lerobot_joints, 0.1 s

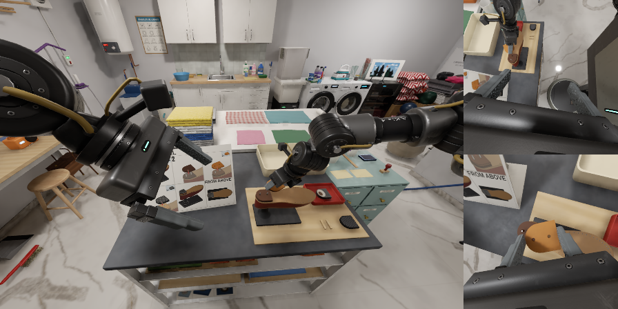R joints 111 37 -113 121 -58 -11 -38, 536 -190 218, 37 21 -91, 49 -87 1, 60. L joints 119 34 -60 142 -62 22 -54, 313 40 465, 11 -65 -75, -98 6 -20, 110. Torso joints 815. Base. Camera 137 -5 665, 80 -4 -60, -5 -100 0
{"right_j1.pos": 110.7, "right_j2.pos": 36.9, "right_j3.pos": -112.6, "right_j4.pos": 121.0, "right_j5.pos": -58.3, "right_j6.pos": -11.0, "right_j7.pos": -37.7, "right_grip.pos": 55, "left_j1.pos": 118.7, "left_j2.pos": 33.8, "left_j3.pos": -59.5, "left_j4.pos": 141.9, "left_j5.pos": -61.6, "left_j6.pos": 22.0, "left_j7.pos": -53.6, "left_grip.pos": 100, "t1.pos": 814.8, "forward.pos": 0.0, "left.pos": 0.0, "turn_left.pos": 0.0}

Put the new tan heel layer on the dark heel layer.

{"right_j1.pos": 111.9, "right_j2.pos": 25.6, "right_j3.pos": -113.1, "right_j4.pos": 127.5, "right_j5.pos": -67.2, "right_j6.pos": -17.2, "right_j7.pos": -1.8, "right_grip.pos": 46, "left_j1.pos": 118.7, "left_j2.pos": 33.8, "left_j3.pos": -59.5, "left_j4.pos": 141.9, "left_j5.pos": -61.6, "left_j6.pos": 22.0, "left_j7.pos": -53.6, "left_grip.pos": 100, "t1.pos": 814.7, "forward.pos": 0.2, "left.pos": 0.0, "turn_left.pos": 0.0}
